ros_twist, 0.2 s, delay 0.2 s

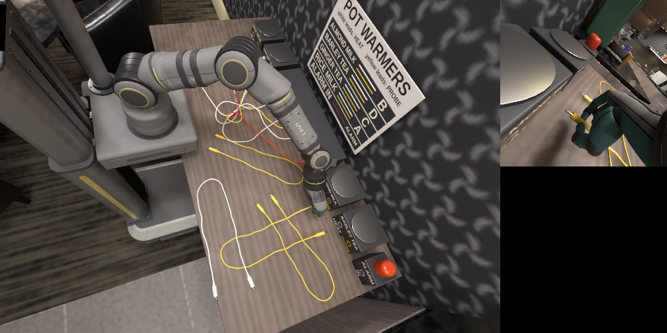R 483 -386 847, 10 0 -99, -4 -100 0, 0, tips 15 29 90, 16 46 92, 6 37 53. Base. Camera 108 -474 1591, 26 34 -90, 94 -31 16

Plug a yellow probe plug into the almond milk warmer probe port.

twist: {linear: {x: 0.029, y: 0.000, z: -0.001}, angular: {x: 0.00, y: 0.00, z: 0.00}}
gripper: {position: 0.000}
thumb: {thumb_x: 0.000, thumb_y: 0.000, thumb_z: 0.000}
index: {index_x: 0.000, index_y: 0.000, index_z: 0.000}
middle: {middle_x: 0.000, middle_y: 0.000, middle_z: 0.000}
cmd_vel: {linear: {x: 0.000, y: 0.000}, angular: {z: 0.00}}
